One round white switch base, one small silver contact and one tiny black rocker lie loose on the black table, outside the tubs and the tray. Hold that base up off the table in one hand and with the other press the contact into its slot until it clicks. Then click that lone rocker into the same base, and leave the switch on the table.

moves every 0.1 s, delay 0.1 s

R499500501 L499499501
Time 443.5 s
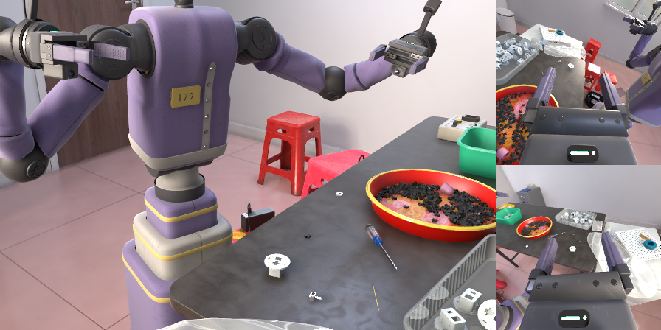C522 R455523403593507465465491407068e402572435 L567534458443507418419479555068e553557525

R499502501 L499502501
R499508500e500507499 L499508500e501507500
R499515500e499515498 L499515500e502515500
R499521500e499520499 L499521500e501521500
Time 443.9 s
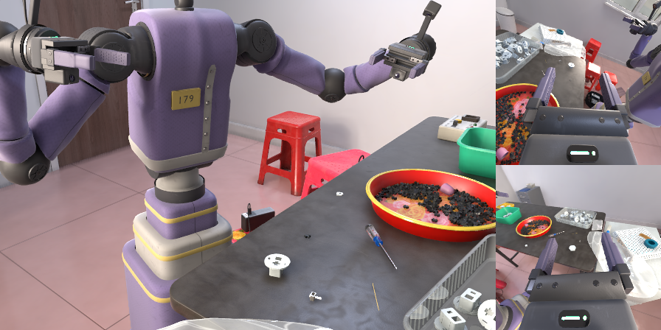C522 R455526403593507465465491407068e402574436 L567537458443507418419478555068e553558525

R499525500500500500500e502525502 L499525500500500500500e500523500
R499525500e503524501 L498525501e500523500
R499523501e502522500 L498523501e501522499
R499521501e501521498 L499520501e502521499
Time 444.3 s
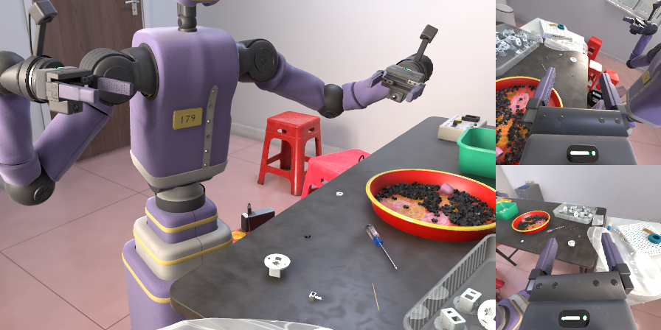C522 R455536403593507464465491407068e403584436 L567548458443507418419478555068e553568526

R499520501e501521497 L499519501e502521499
R499520501e501520497 L499520501e502521499
R499520501e501520498 L499520501e501521499
R499519501e501520498 L498519501e501521499
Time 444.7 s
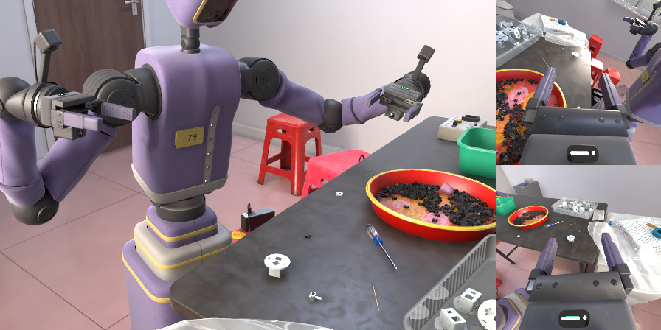C522 R455546403593507465465491407068e403594436 L568557458443507418419478554068e554578526

R498517501e500518496 L498516501e502519499
R498512501e498514492 L498511501e503516499
Re498507494 L498504502
R499500502
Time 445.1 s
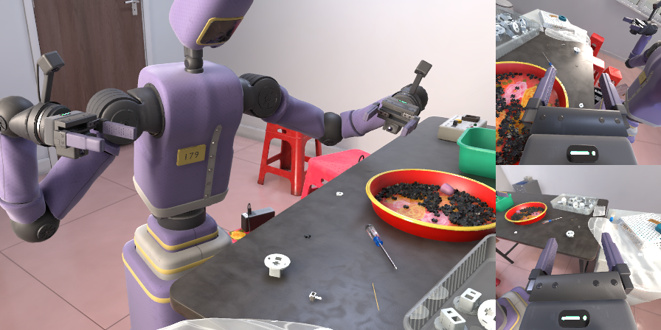C522 R455552403593507464465491407068e403602434 L567563458443507418419478554068e554586526

R498499502
hold
hold
R502502500499499502482 L499500499499500497460
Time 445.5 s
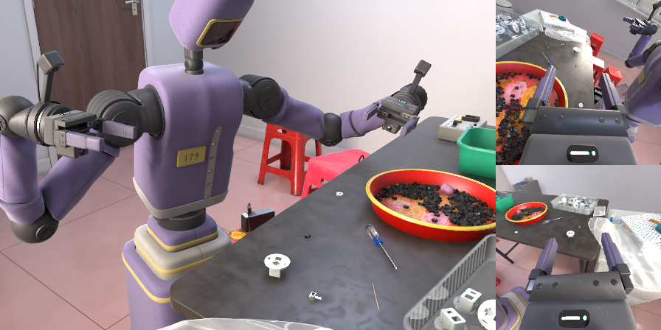C522 R454552403593507465465491407068e403602434 L567563458443507418419478555068e554587526

R506505499498496505500 L498500498498500494460
R517513498496490513500 L498500496495499486460
R528520497494484521500 L497500493493499478467
R533524496492479525500 L496501490491500472500
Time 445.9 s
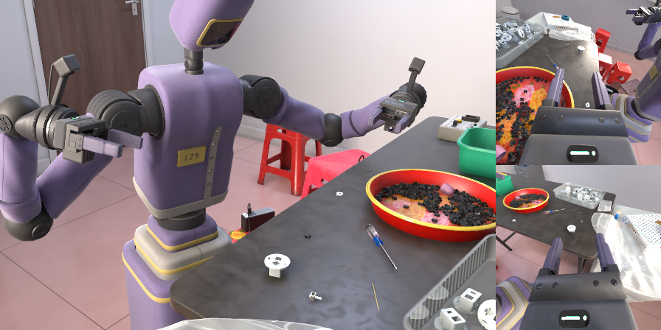C522 R460556402595519474477483404050e401600432 L567563457445511417416494555035e555587525

R532525496492478525500 L496501490491500470500
R523520497494482519500 L497500492493501475500
R515514498496487512500 L498500495495501482500
R513510500497489509500e494465489 L498500496496501486500
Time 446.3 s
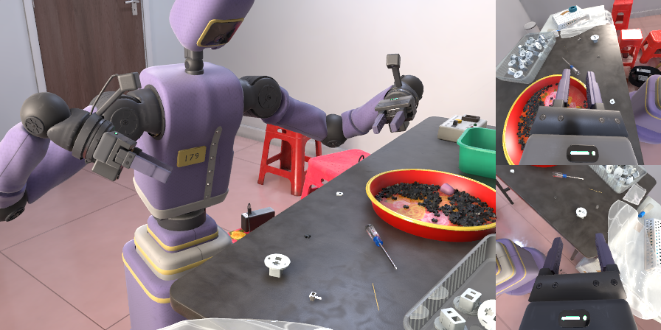C522 R473566400588548498513472405050e397584421 L566564452451522416422533554024e556587523

R513510500497489509500e495458489 L498499497496501486500
R511510498498490509500e501463488 L498500497497501486500
R509509497498490508500e511484485 L498500496497502488500
R509509498498490507500e524506480 L498500496497502488500
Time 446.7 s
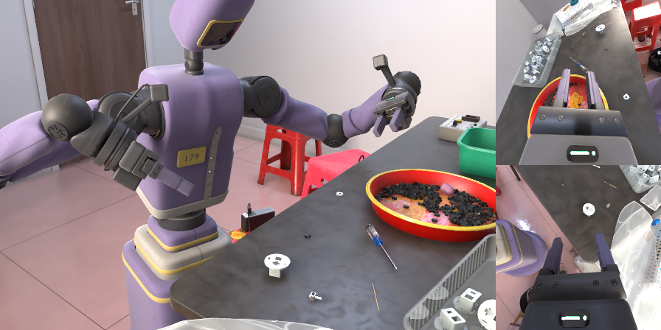C522 R479570399580560510532472410050e395568416 L565564450455527415432552553024e556586522

R511509499498489507500e532516478 L498500497498502488500
R512509499498489508500 L498500497498502488500
R512509499498489508500 L498500497497502488500
R515511498498485509500 L498500496496502485500
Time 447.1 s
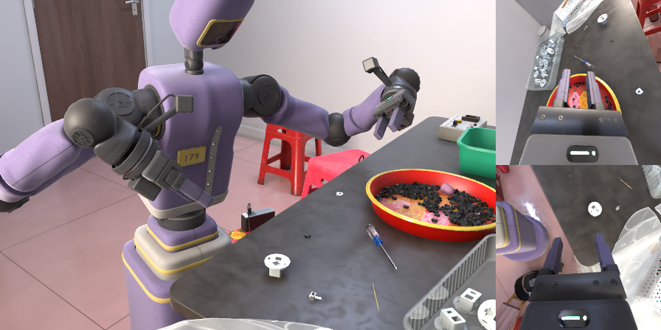C522 R484575398570569521550475417050e406572408 L565564448457532415445565552024e557585521

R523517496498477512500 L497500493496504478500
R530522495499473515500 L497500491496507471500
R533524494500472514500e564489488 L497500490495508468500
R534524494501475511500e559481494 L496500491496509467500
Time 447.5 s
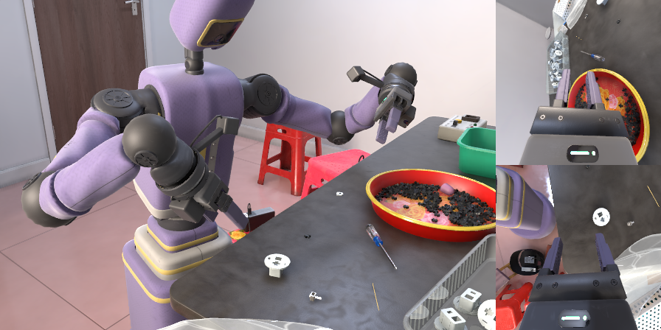C522 R496583396544580541579486441050e428574400 L564564444464541416476583550024e559583520

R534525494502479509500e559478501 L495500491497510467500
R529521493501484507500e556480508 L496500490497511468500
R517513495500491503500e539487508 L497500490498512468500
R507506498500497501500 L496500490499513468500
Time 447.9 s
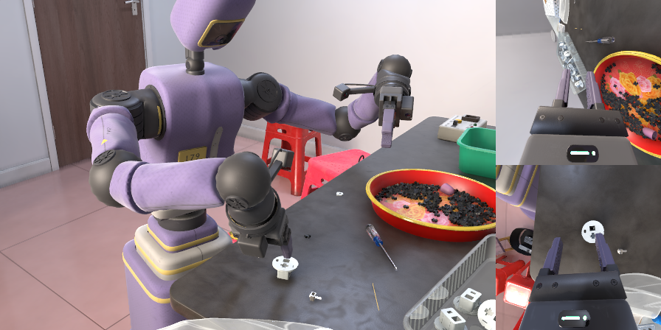C522 R510593393519583553594500467050e453565400 L563565440474552418527585545024e561580517

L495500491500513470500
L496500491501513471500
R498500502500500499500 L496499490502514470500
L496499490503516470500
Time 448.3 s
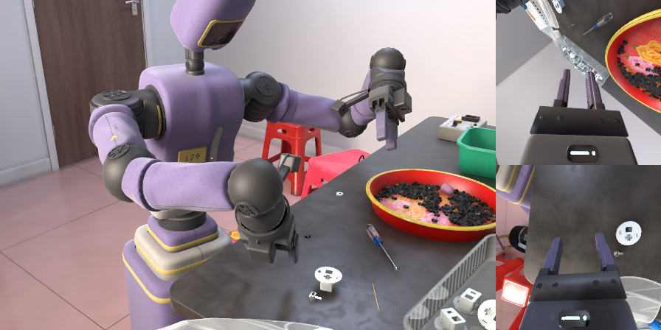C522 R511593392518583553595500468050e458564401 L562565435485562423570561535024e563576512

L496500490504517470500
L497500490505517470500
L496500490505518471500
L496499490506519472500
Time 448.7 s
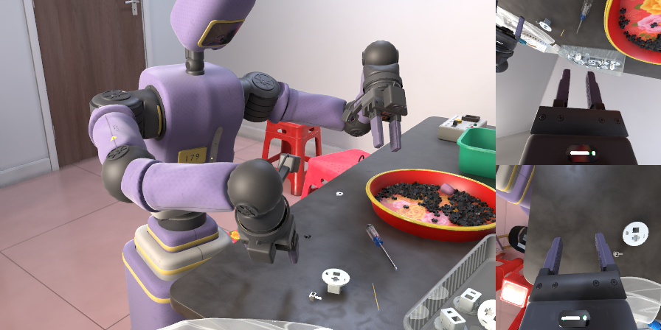C522 R511594392518583553595500468050e457564401 L561565430496571430597520516024e565572504

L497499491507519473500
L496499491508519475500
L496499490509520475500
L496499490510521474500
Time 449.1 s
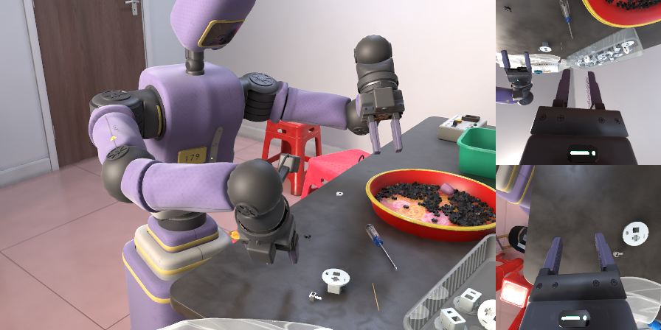C522 R511594392518583553595500468050e457564401 L560565426506578437597481486024e565568495

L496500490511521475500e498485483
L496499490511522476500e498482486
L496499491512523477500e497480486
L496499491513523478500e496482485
